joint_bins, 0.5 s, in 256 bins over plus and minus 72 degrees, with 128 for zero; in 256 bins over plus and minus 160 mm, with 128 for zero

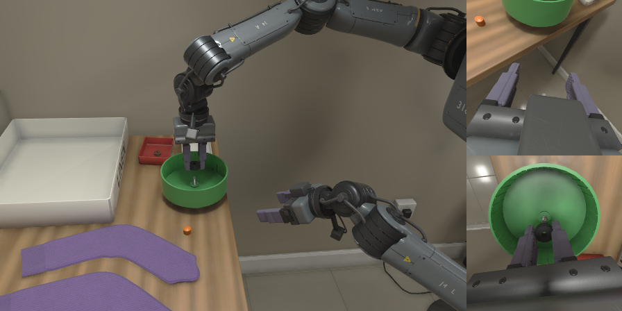R joints 103 16 -129 55 -66 30 -140, 643 -232 97, 0 1 -100, 100 4 0, 26. L joints 13 12 -40 111 -30 -51 34, 471 -95 57, 55 -62 -57, -75 -67 0, 75. Torso joints 309. Base. Camera 716 547 649, -18 -81 -56, -98 18 5

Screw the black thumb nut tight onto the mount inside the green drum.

124 127 127 126 131 127 128 0 128 128 128 128 128 128 128 201 128 128 128 128
